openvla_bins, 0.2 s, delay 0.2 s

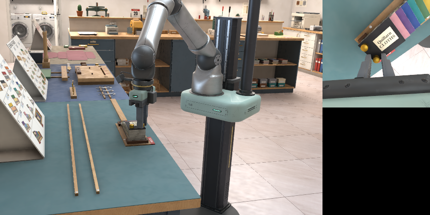R -65 53 1248, -3 96 28, 37 -25 90, 21. Camera 471, 4 -96 -28

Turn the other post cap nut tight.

128 128 128 128 117 125 49
